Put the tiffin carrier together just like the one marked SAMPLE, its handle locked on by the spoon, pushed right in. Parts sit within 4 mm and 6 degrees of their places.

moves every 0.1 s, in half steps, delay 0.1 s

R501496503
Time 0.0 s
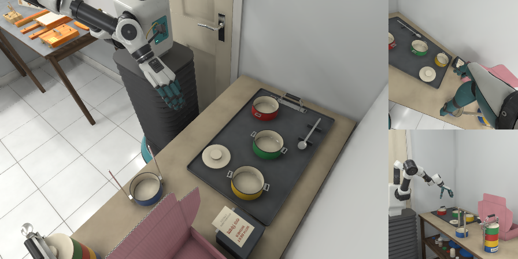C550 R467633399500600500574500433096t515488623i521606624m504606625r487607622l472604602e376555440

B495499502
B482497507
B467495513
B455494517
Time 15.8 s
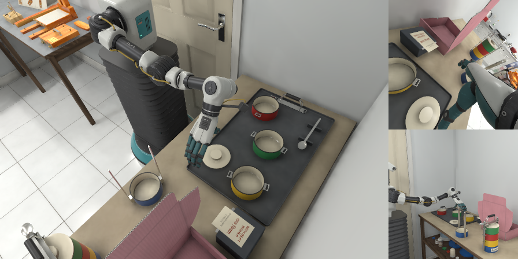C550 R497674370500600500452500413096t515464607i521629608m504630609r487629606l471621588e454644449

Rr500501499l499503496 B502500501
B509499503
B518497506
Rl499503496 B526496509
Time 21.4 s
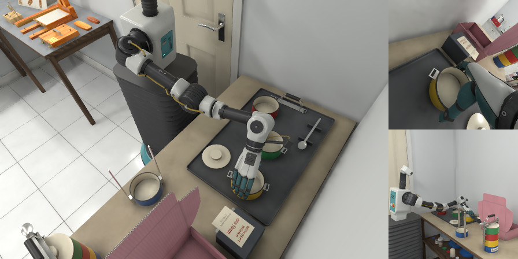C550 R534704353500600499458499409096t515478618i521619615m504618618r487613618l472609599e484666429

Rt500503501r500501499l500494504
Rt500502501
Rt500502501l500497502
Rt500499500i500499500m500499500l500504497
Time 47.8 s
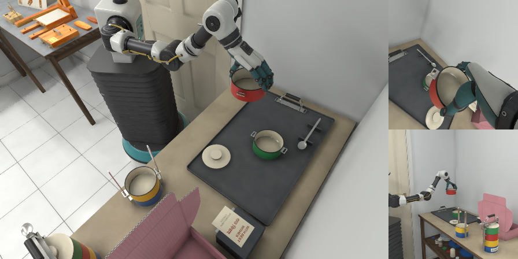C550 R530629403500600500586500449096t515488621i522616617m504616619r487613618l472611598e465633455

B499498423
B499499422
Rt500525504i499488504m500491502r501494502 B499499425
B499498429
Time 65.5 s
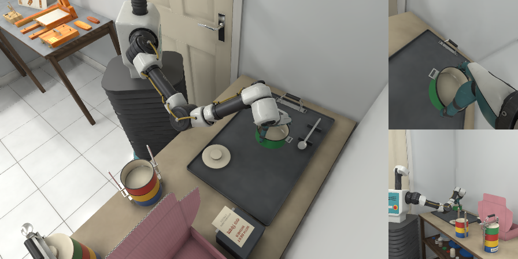C550 R558680393501600500571500570096t515486621i522616618m504615620r487614618l472607600e477665404

R505416478500536500500t501524505i499486505m500491502
R505418478500536500500t500525504
R506418481500536500500t500527504i499485505r500498501
R506418481500534500500t500528504l500499500
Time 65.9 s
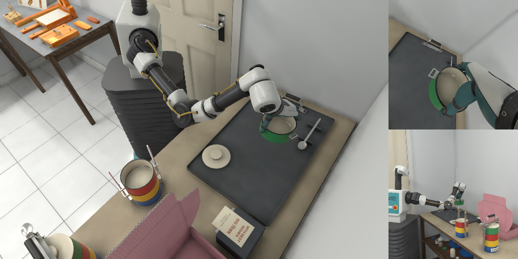C550 R559663388500600500587500550096t516486621i522616618m504615620r487612618l472607600e480659403

R506418481498534499500t500529504i499484505m501490502r501497501
R505418478498536499500
R504418480498536499500
R504420480500534500500
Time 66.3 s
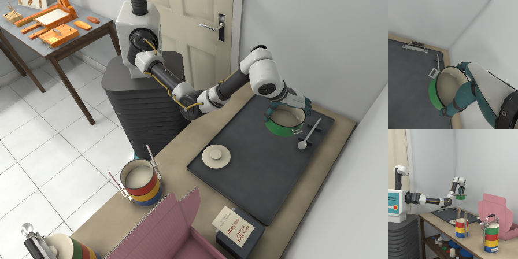C550 R561647383501600500597499526096t516487621i522615618m504615620r487613618l472606601e488651407

R503422482500532500500
R502434486498528499500
R502450490498520499500
R500470494498512499500
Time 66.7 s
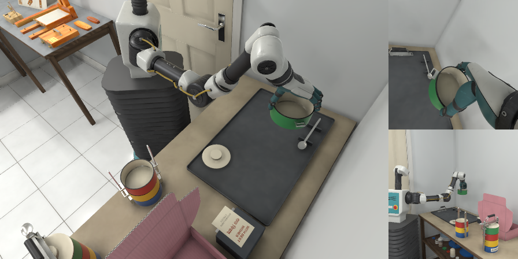C550 R562632379501600500600499503096t516487621i522615618m504615620r488613618l472606600e496640412

R498484499
R497494501t499529504m500490502
hold
hold
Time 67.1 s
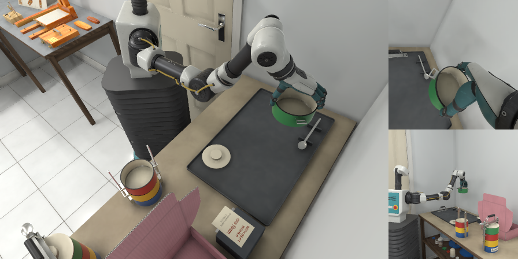C550 R563629378501600500600499498096t515487621i522615618m504615620r488613618l472606600e498637414

B500500499
B496504490
B488510474
B480517457
B475522445
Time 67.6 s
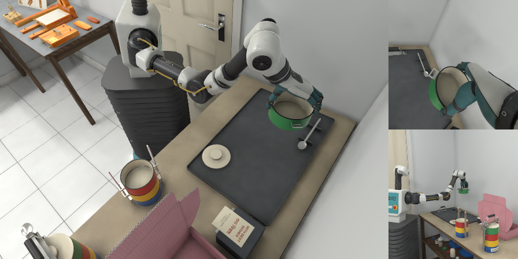C550 R557630374500600500600500494096t515487621i522615618m504615620r488613618l472606600e492637413

B473525439
B474524441
B478520449
B484514463
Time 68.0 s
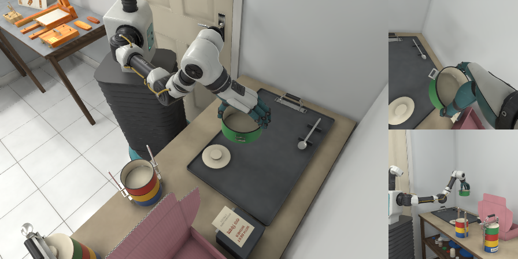C550 R518628364501600499597499477096t515487621i522615618m504615620r488613618l472606600e463637413

B492508481
Rt499529504i498484505r501496502 B495504488
B490505479
B480509463
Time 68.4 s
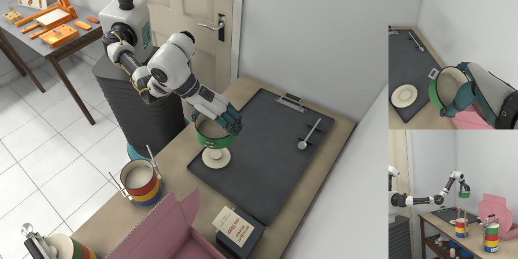C550 R503629361501600500595499469096t515487621i522615618m504615620r488613618l472606600e450637414

Rr501494502 B472513449
B468515441
B468516439
B471514445
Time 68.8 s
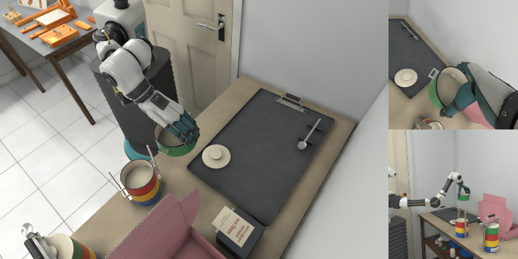C550 R468628357501600499590499456096t515487621i521615618m504615620r487612618l472606600e425637416

B478511457
B487507473
hold
hold
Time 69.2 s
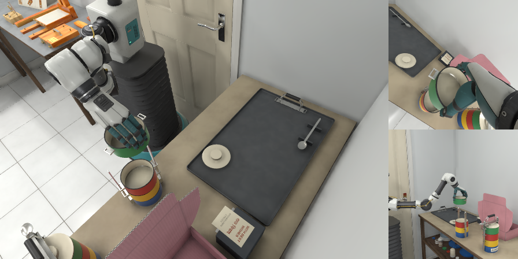C550 R437628358501600499583499445096t515487621i521615618m504615620r487612618l472606600e402637423

hold
hold
hold
hold
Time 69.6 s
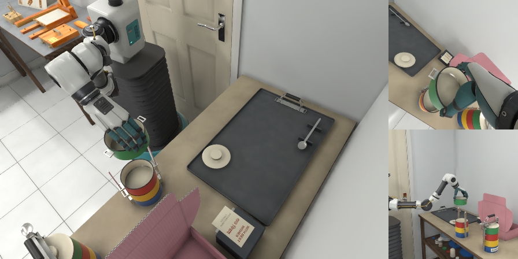C550 R438629357500600500583499445096t515487621i521615618m504615620r487612618l472606600e402637423

hold
hold
hold
hold
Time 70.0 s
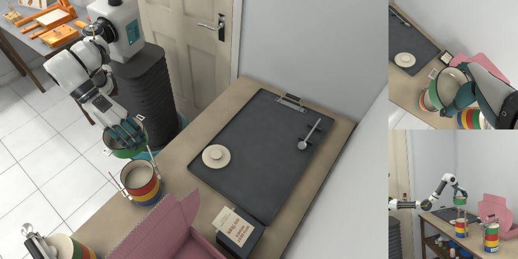C550 R438629357501600499583499445096t515487621i521615618m504615620r487612618l472606600e402637423

R496500500500506500500
R492506494498514499500
R486514487498524499500
R485520485498528499500
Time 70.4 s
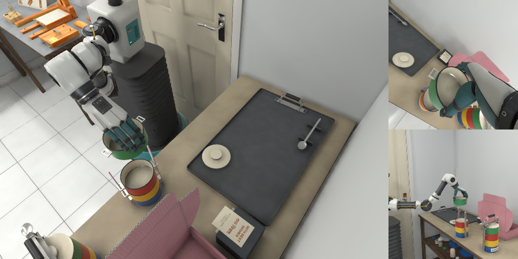C550 R437630356501600499581499441096t515487621i521615618m504615620r487612618l472606600e402638422

R485520485500530500500
R485518485500528500500
R488512488498522499500
R492508494498516499500
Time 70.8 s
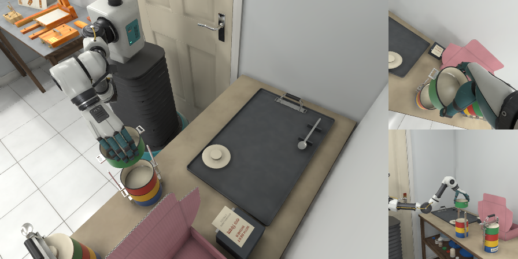C550 R434635352501600499567498426096t515487621i521615618m504615620r487612618l472606600e400643422

R494502500t498530504m501491501
hold
R498496504500500500500
hold
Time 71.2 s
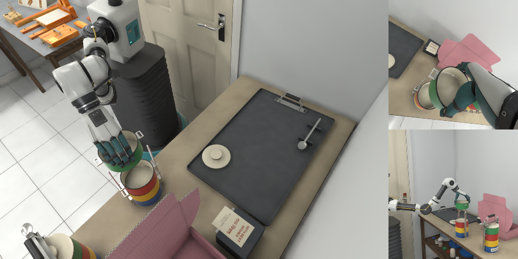C550 R433637351501600498561498421096t515487621i521615618m504615620r487612618l472606600e398645422

hold
R503512508499500502500
R506532511497498503500
R506544511
R502546510499500502500
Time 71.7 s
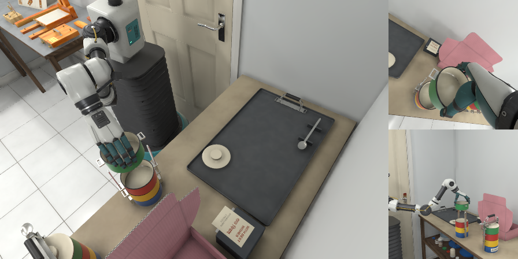C550 R434640351500600497562498421096t515487621i521615618m504615620r487612618l472606600e397649423

R501542507
R500534504
R498518504
hold
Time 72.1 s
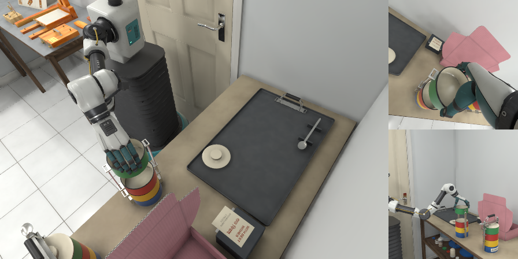C550 R434650352499600497562498421096t515487621i521615618m504615620r487612618l472606600e392656423

hold
hold
R500502504
R500510504497500501500
R500516504
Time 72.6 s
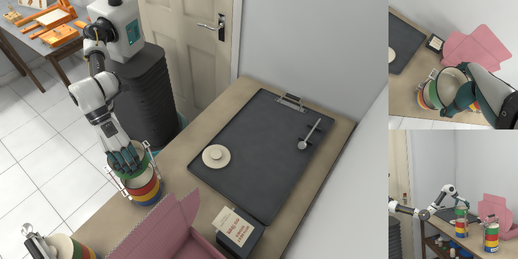C550 R434651352499600497562498421096t515487621i521615618m504615620r487612618l472606600e391657423

R498522504
R499538502
R498550504
R498550504
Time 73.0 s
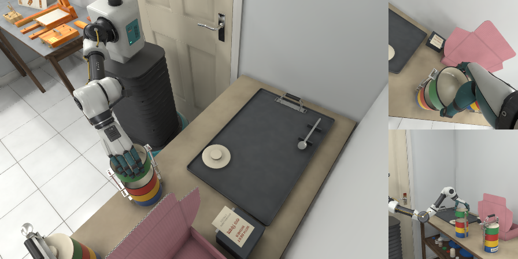C550 R435657352499600496562498421096t515487621i521615618m504615620r487612618l472606600e388661424

R498540504
R498526504
R498516504t500530504m500491502
R498506504
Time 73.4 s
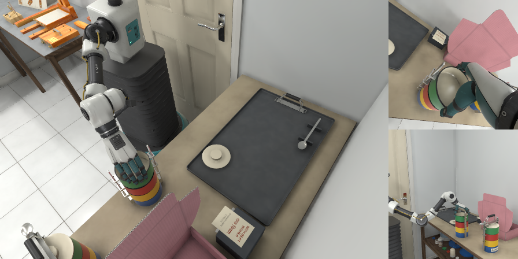C550 R435667352499600496562498421096t515487621i521615618m504615620r487612618l472606600e382666426

R498500504
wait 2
Rt500515503i500492503m500495501r501497501
Rt499500500i500500501m500499500r500500501
Rt500498499i500502499m500502499r500502499l500502499
Rt499496498i500504497m500504497r500503498l500505497
Rt500491495i499506494m500508493r500510492l500511492
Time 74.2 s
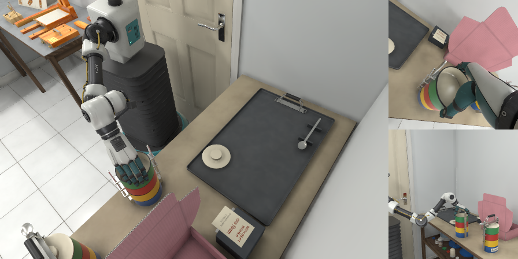C550 R434668352499600496562498421096t515485621i522618617m504616619r487614618l472606600e382667426

Rt504485491i499509492m500509493l499510492
Rt502488493i500505496m500505497r500508494l499507494
Rt499494496i500501500m500501500l499504495
R501486503t498497497i500501500m500501499r500504497l499504495
